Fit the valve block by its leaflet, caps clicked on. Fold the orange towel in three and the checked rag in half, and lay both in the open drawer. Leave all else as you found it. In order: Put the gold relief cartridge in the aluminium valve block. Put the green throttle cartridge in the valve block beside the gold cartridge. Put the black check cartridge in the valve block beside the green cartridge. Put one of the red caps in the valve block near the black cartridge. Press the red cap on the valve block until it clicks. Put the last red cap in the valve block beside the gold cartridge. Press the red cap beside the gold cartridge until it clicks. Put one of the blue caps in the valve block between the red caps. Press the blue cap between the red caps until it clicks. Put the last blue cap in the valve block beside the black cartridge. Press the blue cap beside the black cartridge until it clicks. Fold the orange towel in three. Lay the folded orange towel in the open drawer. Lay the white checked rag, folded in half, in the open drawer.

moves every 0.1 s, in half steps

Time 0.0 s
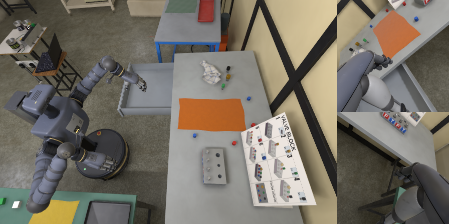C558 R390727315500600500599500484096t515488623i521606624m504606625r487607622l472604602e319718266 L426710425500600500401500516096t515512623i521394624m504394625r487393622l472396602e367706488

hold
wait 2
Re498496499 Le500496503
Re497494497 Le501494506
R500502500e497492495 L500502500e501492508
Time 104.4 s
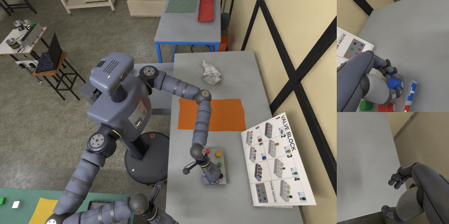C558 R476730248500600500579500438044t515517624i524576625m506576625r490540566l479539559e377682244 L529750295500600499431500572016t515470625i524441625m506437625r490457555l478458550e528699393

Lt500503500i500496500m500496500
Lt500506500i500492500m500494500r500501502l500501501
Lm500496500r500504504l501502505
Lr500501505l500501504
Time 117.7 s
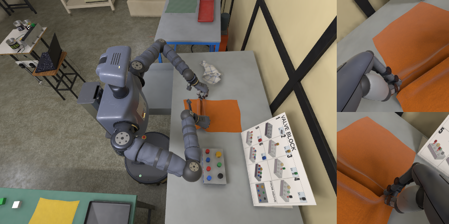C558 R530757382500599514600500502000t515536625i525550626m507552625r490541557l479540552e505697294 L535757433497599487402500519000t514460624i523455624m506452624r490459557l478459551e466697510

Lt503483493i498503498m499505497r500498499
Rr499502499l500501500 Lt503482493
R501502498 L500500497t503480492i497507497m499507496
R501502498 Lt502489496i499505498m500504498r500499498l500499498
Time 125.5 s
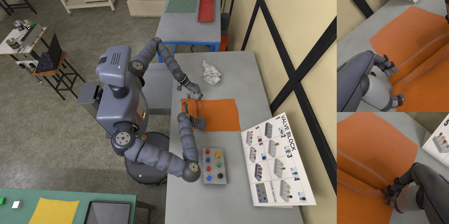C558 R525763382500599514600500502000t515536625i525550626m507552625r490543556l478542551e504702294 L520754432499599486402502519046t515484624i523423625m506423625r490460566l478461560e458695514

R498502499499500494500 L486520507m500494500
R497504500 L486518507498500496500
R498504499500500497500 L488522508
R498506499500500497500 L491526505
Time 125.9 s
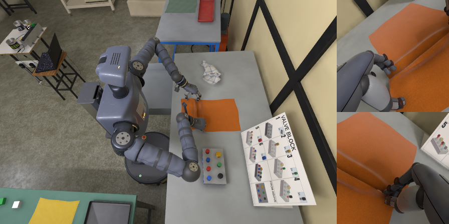C558 R525763382504599514600496502000t515536625i525550626m507552625r490543556l478542551e504703295 L517759433502599485402505519057t515489624i524417625m506417625r490460566l478461560e454695515

R497508500 L493532502
R497510500 L494534501501500498500t500503500i500497500m500497500
R494510501t501516494i498497498m499498497r500499502l500499501 L494522501t500512500i500488500m500488500
R490510500t500496498i501513501m500514500r500499504l501497503 L490510500t501515500i500485500m500485500
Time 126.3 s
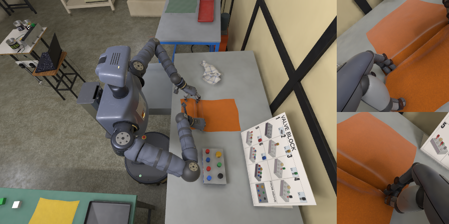C558 R525764382504599514600495502000t515537625i525550626m507552625r490543556l478542551e504703295 L516763433503599486402506519063t514491624i524413625m506413625r490460566l478461560e454697515

R487510500t500482499i501523500m500521500r501497507l501498507 L489510501t501517500i500489500
R489508501t500477500i499524499m500524501r500498508 L487510503t501515499
R490506500t499476500i499518499m500521501r500499505l500500504e502498501 L486510504t500510498
R489508501t499481500i498507500m499515501r500500502l500500502 L486508501e496494502
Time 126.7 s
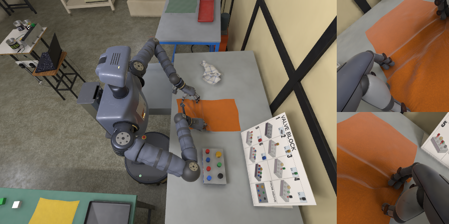C558 R522764382504599514600496502043t516520623i524576625m506578625r490540565l478539558e504704295 L513764434502599486402505519093t517510624i524402625m506402625r490460566l478461560e453697515

R489508501t498485499m499509500r500500501 L486506501t499502499
R489508501t498489500m500499500 L487506503t498500500
R487508500t499497501m500501500 L487506503t498498500
R487506500t500512501i500495499m500496500r500501499l501500499 L487506503t498497501
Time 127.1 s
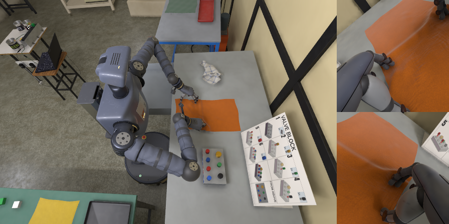C558 R520764382504599514600496502051t516514623i523577626m506582625r490540566l478539559e504704296 L511764434502599486402505519092t516509623i524402625m506402625r490460566l478461560e452695516

R489508501t501522498i500491498m500493499r500500497l501500497 L487506503t498497501
R489508501t501523496i500490498m500490498 L487506503t498497501
R492508501i500493499m500492499r500500497 L487508503
R492504501t500505500r500500497l501500498 L490504502t500496500i500504500m500504500
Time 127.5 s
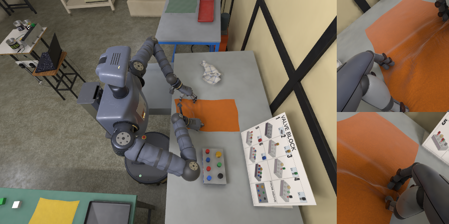C558 R518764382504599514600496502018t517537620i523566624m506572623r490540562l479539556e504705296 L508764434502599486402505519088t514505625i524402625m506402625r490460566l478461560e450695516

Rt499497502m500498501l501501498 L502480501t500489500i500512500m500512500
Rt499495503i500500501m500500502r500500497l500500498 L517456498i500512500m500512500
Rt499495502l500500498 L527456496500500500500t500490500i500511500m500512500
R498504499500500503500r500501498l500501499 L527476496t500490500i500512500m500512500
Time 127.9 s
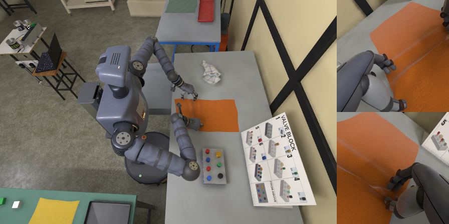C558 R517764383504599514600496502020t516533623i523566625m506571624r490540559l479540553e504705296 L512757433502599486402504519062t515493625i524416625m506416625r490460566l478461560e451693516

Rt499496501m500500501r500502500l500501500 L529488496500500503500t500490500i500505500m500505500
R500506500500500503500r500501501l500500501 L529492496t500491500i500505500m500505500
R500506500500500503500t499496501m500500501r499500502l500499502 L532492495t501500500
Rr499500503l500499502 L529494496500500503500t501494499i500507499m500507499r500500498l501500498
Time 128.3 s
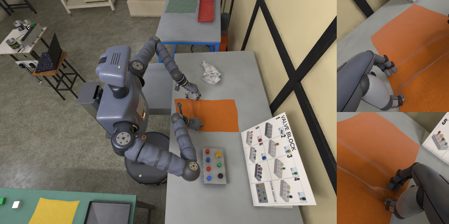C558 R517764383503599514600497502022t516531623i523566625m506571624r490541560l479540554e504705296 L517755433501599486402503519047t515484625i524422626m506422625r490460566l478461560e455694515

R497506500500500503500m500501501l500500502 L518498497t500499500i500501500m500501500r499500500l501500500
Rr500500502l501500502 Lt500489498i500504499m500504499r500500499l500500499
Rr500500502 L500500500t500501500i500498500m500498500r500500501l500500501
Rt500497501l501500501 Lt500502500
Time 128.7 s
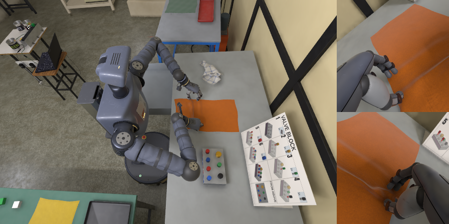C558 R517764383503599514600497502023t515530623i523566625m506571624r490541563l479540557e504705296 L520755432499599486402502519039t515479624i524425625m506425625r490460565l479461559e457695514

Ri500501501l500500501 Lt500507501i500495501m500495501
Rr500500501 L497510500t500507500i500494500m500494500
L493520502m500495500
R500508500i500499500 L492524501
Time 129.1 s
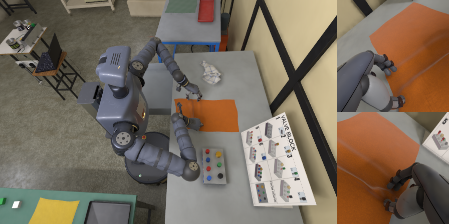C558 R517764383503599514600497502024t515530624i523567626m506571624r490541564l478540558e504705296 L519757432499599486402502519053t515487624i524419625m506419625r490460566l479461559e457695514

L492526501i500499500
L494534501
L497538500
L500526500
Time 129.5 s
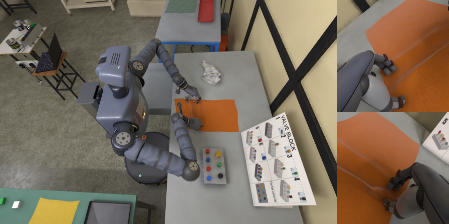C558 R517764383502599514600497502024t515530624i523566626m506571624r490541564l478540558e504705296 L518764432499599486402502519055t515488624i524419625m506419625r490460566l479461559e456698514

Rl501500501
hold
Rt499500500i500499499m500500501 Lt500495500i500504500m500504500
Rt500507499i500496499m500497500l500500499 Li500505500
Rt501514496i499492498m500493499r500500497l500500497 Lt500494500i500505500m500504500
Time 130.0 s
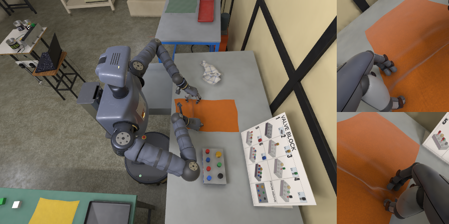C558 R517764383503599514600497502022t515531624i523564625m506571624r490541564l479540558e504705296 L517764432499599486402502519051t515487624i524422625m506421625r490460566l479461559e457698514

Rt502518494i499491498m500491498 Li500505500m500504500
Rt501515495i499492498m500492498r500500497 Li500504500m500504500
Ri500494498m500495499r500500497l501501498 Lt500496500i500504500m500504500
Rm500496499l501501498 Lt500496500i500504500m500504500
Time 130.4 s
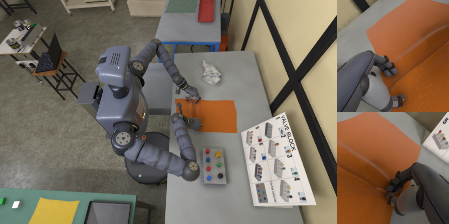C558 R517764383502599514600497502002t517544620i523559624m506562622r490541561l479540555e503705296 L517764432499599486402502519043t515484624i524427625m506425625r490460566l479461559e457698514

Rt501508497i499493498m500496500r500501497l500501498 Lt500496500i500504500m500504500
Rt500509497i499492498r500501497l500500498 Lt500496500i500504500m500504500
Rm500496500l500500498 Lt500501500i500504500m500504500
Rt500510496i499491497m500496499r500501498l500501498 Li500504500m500504500
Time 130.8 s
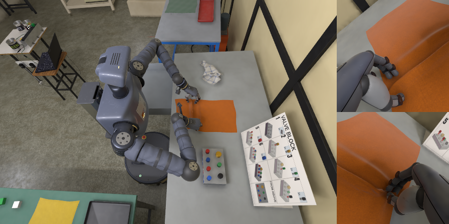C558 R517764383502599514600497502000t517544621i524559624m506560623r490541558l478541553e503705296 L517764432499599486402502519037t516482624i524431625m506429625r490460566l479461559e457698514

Rm500495499 Li500504500m500504500
Rt500511496i498490497r500501499 Li500504500m500504500
Li500504500
Li500504500m500504500
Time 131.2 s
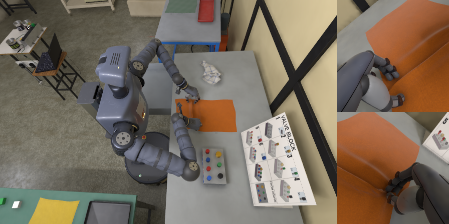C558 R517764383502599514600497502000t517544621i524558625m506559623r490542556l478542551e504705296 L518764432499599486402502519033t516483624i524437625m506434625r490460566l479461559e457698514

Rt500512495i498489496m500495498 Li500504500
Li500504500m500504500
Li500504500m500504501
Li500505500
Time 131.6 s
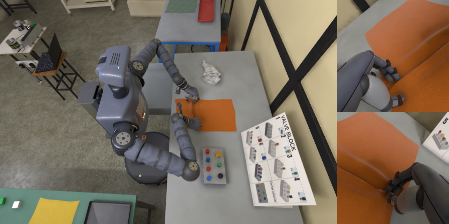C558 R517764383502599514600497502000t517544621i524558625m507559623r490543556l478542551e504705296 L518764432499599486402502519028t516483624i524442625m506438625r490460566l479461559e457698514

Li500505500m500504500
L499508502500498500500i500505500m500504500
Li500505500m500504500
L499508502500500500500i500505500m500504501
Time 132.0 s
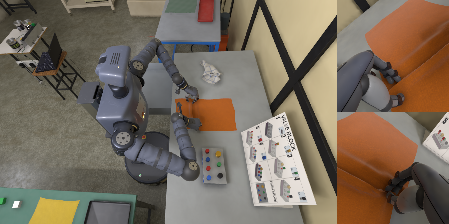C558 R517764383502599514600497502000t517544621i524558625m507559623r490543556l478542551e504705296 L518764432500599486402503518023t515483624i524448626m507443625r490460566l479461559e457698514

Li500505499m500504501
Li500505499m500504501
Lm500504500
L499508502m500505500
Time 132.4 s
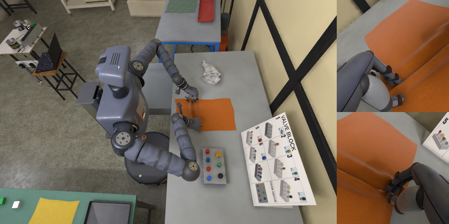C558 R517764383502599514600497502000t517544621i524558625m507559623r490543556l478542551e503705296 L518764432500599486402503519019t515484624i524452625m507448625r490460566l479461559e456698514

Lm500504500
Lt500496500
Lt500487499i499502499m499502499r500500499l500500499
Lt501478497i498505498m499505497r500500497l500500497
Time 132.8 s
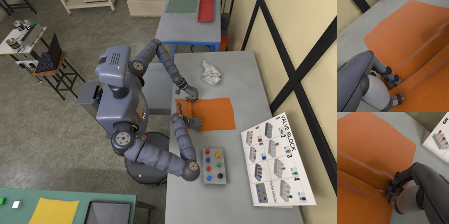C558 R517764383502599514600497502000t517544621i524558625m507559623r490543556l478542551e504705296 L518764432500599486402503519012t515481624i523456623m506452625r490460566l479461559e457698514

Lt502474494i497507497m499508495l501500497
R501502498 L503504503t501479495m499508496r500500497
R510490498500500503500 L514490501m499507497r500500497l501499498
R520474498499500504500 L528474500500500503500t501481495l501499498
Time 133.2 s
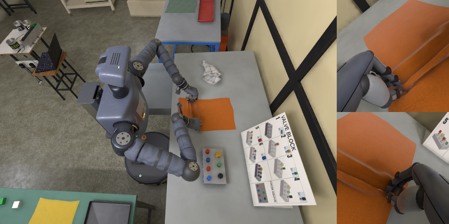C558 R517763383502599514600498502000t517544621i524558625m507559623r490543556l478542551e504704295 L518763432500599486402502519000t516470623i522456623m505456623r490460562l479461556e457698513

R527464499e507468495 L534464499m500507497r500500497l500500498
R524464499500500503500t501512495m499495498e507466495 L530462499500500503500t501481494r500500497l500500498
R511478499e503482497 L517476498l500500498
R503492500 Lr500499498l500499498
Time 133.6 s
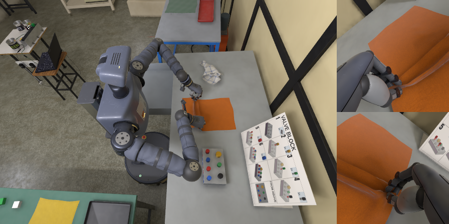C558 R522757382499599514600500502000t516544621i524558625m506559623r490543556l478542551e505699295 L524757432497599486402500519000t516470624i522456624m504457623r490460559l479460553e460696513

Lr500499498l500499498
hold
Lr500499499l500499499
R508494499 L508494499
R534472499 L536472501r499499499e522490492
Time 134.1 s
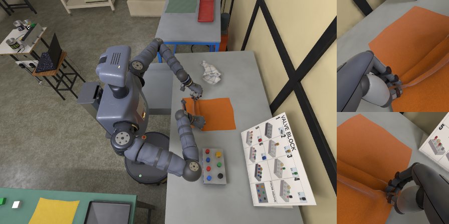C558 R523756382499599514600500502000t516544621i524558625m506559623r490543556l478542551e505699294 L525756432497599486402500519000t516470624i522456624m504457623r490459557l478459551e461696512

R560452500500498500500 L561452501500498500500r499499499e537482486
R571448499 L572448500r499499499e541490482
R577454498 L578454499500498500500e542496480
R587460501500498500500 L587460501r500499500e551498472
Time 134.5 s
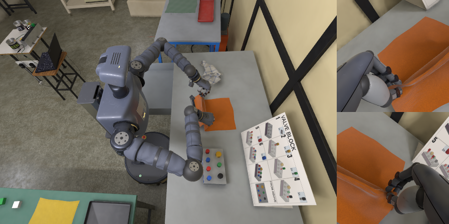C558 R537746382499599514600501503000t516544621i524558625m506558623r490543556l478542551e506691294 L540746432497599486402500517000t516470624i522456624m504457623r490458556l478458551e469694509

R595472501t501512495 L598470500501498498500e558496467
R601490500501498498500 L602492501
R599514499501498498500 L601514500500498500500
R588534500 L588532500
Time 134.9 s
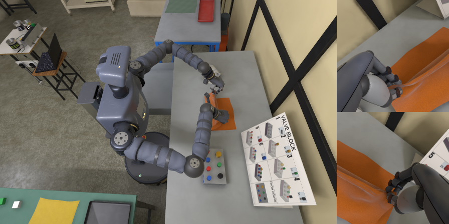C558 R558744382499599514600501505000t516545621i524557625m506558623r490543556l478542551e507690298 L561744432497599486401499516000t516470624i522456624m504457623r490457556l478458551e481695501

R575546500e507518529 L577546501501498498500
R565554499500498497500 L568556502501496498500
R562560500 L564560501
R562564500500498500500 L564562501
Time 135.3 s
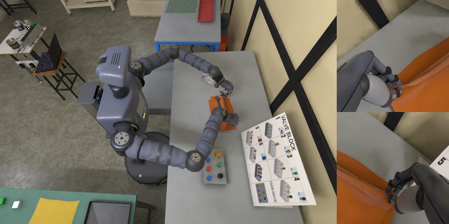C558 R574755382499599514600500506000t516545621i524557625m506558623r490543556l478542551e509695305 L577754432497599486401499515000t516470624i522456624m504457623r490457556l478458551e490700492

R555556499 L557556500
R531532500 L531532500500498497500e516508477
R507512501 L507510501
hold
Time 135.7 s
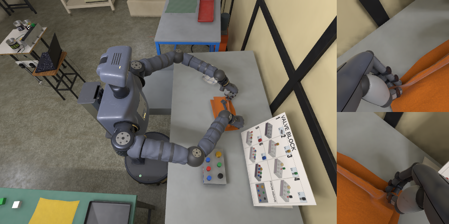C558 R582762382498599514600501506000t516545621i524557625m506558623r490543556l478542551e509699310 L585762432498599486401500514000t516470624i522456624m504457623r490457556l478458551e494702486

hold
hold
L502502501
Rt501511496i498491497 Lt501482494i498506497m501505496
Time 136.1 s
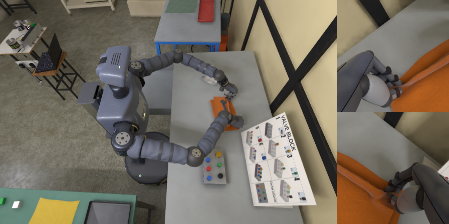C558 R581762382499599514600500506000t516545621i524557625m506558623r490543556l478542551e509699310 L585762432498599486401500514000t516470624i522456624m504457623r490457556l478458551e494703486

Rt500501499i499497499m500501500r500499502l501499502 Lt500489497i501496501m501496500r500502502l501501502
Rt499488502i500506500m500507502r500498507l501499503 Lt499500500i502484502m501483502r500501504l501502505
Rt499481503i500510500m501510502r500498509l500498505 Lt499506501i501480502m502477502r500502506
Rt499480503i500512501l500499503 Lt498509501i500481500m502479501l500501504
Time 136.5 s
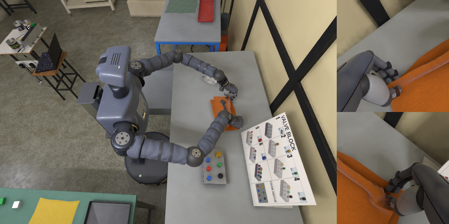C558 R581762382499599514600500506007t515539622i524560625m506562624r490541561l479541554e509699310 L584762433498599486401500514005t516467623i524447625m505447624r490459559l479460554e494703486

Rt500489501i500506500r500500504 Lt499506501m502489501r500500502
Rt500497500i500502500m500501500l500500502 Lr500500502l500500502
Li500499500r500500502
R497484500t500495500i500506500m500505500 L498484499t500505500i500495501m500495500r500500502l500500502
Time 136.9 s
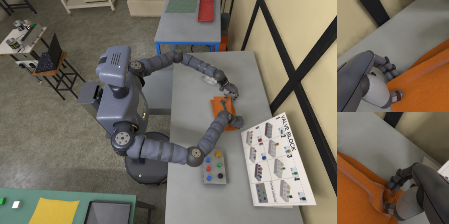C558 R581762382499599514600500506029t515525624i524568625m507568625r490540566l478540557e509699310 L585762433498599486401500514029t515475624i524432625m507431626r490459564l478461558e494703486

R494444501t500492500i500508500m500508500l500500502 L496444499t500508500i500492501m499492500r500500502
R484408500e503446477 L484408500i500493500
R466400501 L463400501l501500501
R446412500t500495500i500504500m500505500 L443412500t500504500i500496500m500497500
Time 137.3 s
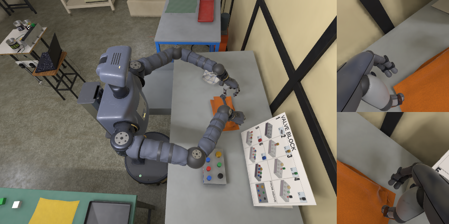C558 R578746382499599514600500506044t515518624i524576625m507576625r490540566l478540559e509690306 L581746433499599486401501514043t515482624i524424625m506424626r490459565l478461559e492696491

R429436496500498500500t500495500i500505500m500505500l501499500 L424436497t500506500i500495500m500495500
R418466490 L410466493499498502500
R413498486499496502500e484494453 L401498491e450494545
R425514487t500499500e486500463 L412516490500498503500i500499500e459496534
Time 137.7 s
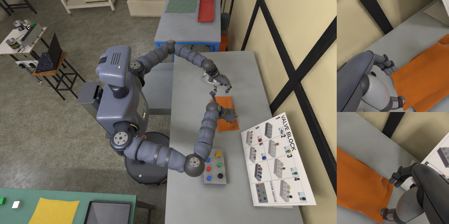C558 R561738381499599514600500508053t515513624i524581625m507581625r490540566l479539559e507686296 L563737432499599486401501513054t515488624i524419625m506419626r490459566l479461560e483693500

R458514494 L450514495
hold
R503504500
L503502500500500500500
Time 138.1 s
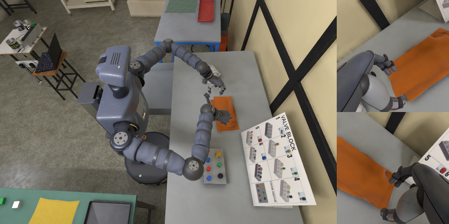C558 R556740380499599514600500508054t515513624i524581625m507581625r490540566l479539559e506687294 L556739431498599486401500512054t515488624i524419625m506419626r490459566l479461560e480693503

hold
hold
hold
hold
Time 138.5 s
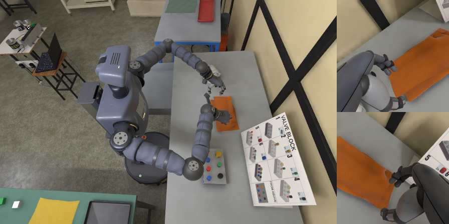C558 R555739380499599514600500508054t515513624i524581625m507581625r490540566l479539559e506687294 L556739431499599486401500512054t515488624i524419625m506419626r490459566l479461560e480693503

R502500501
hold
hold
L521526509499500489500
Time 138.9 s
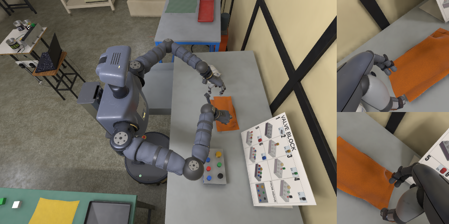C558 R556739380499599514600500508054t515513624i524581625m507581625r490540566l479539559e506687294 L556739431499599486401500512054t515488624i524419625m506419626r490459566l479461560e480693503

L542552521498500480500
L550564528496498476500
L548562527498498475500
L539558522498500477500
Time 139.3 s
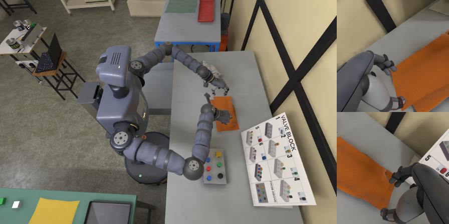C558 R556739380499599514600500508054t515513624i524581625m507581625r490540566l479539559e506687294 L565750435512598485402514511054t515488624i524419625m506419626r490459566l479461560e478699503

L530554514498500483500
L516546508
L503538503
L493522496500500497500
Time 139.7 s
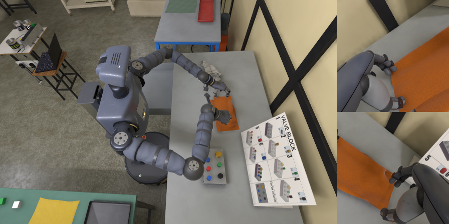C558 R556739380499599514600500508054t515513624i524581625m507581625r490540566l479539559e506687294 L571761438521596484403523511054t515488624i524419625m506419626r490459566l479461560e477705501

L484508492
L476506491t501501500
L476506491e492498506
L478504492
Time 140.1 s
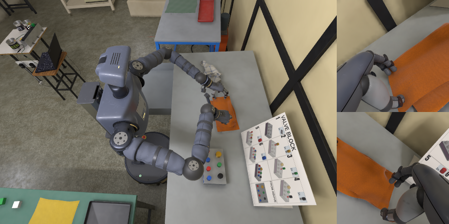C558 R556739380499599514600500508054t515513624i524581625m507581625r490540566l479539559e506687294 L567762436523596484404525511051t515485624i524419625m506419626r490459566l479461560e476706502

L478500492t501504501
L482480493t501505501
R500502500 L488456493500498503500
R504510495500496500500 L485442487500496513500t500501500
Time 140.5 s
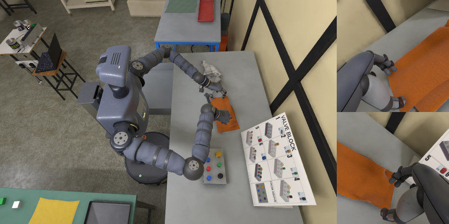C558 R556740380499599514600500508054t515513624i524581625m507581625r490540566l479539559e506687294 L564758435522596484403524511055t516489625i524419625m506419626r490459566l479461560e474704504

R508520491500494500500 L477442478502496525500t499499500
R512524489501492498500 L470446470503496531500
R512524489501494498500 L471452469503496531500
R508516491500496500500 L481470482502496520500
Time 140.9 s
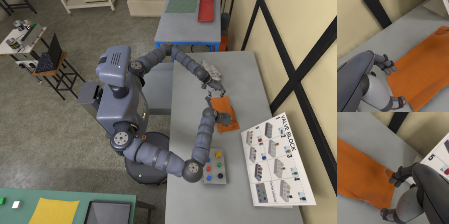C558 R558744378498599514599500513054t515513624i524581625m507581625r490540566l479539559e505689292 L557746429503599486400504507055t515488625i524419625m506419626r490459566l479461560e480698501

L492488494501498508500
hold
hold
L502500501
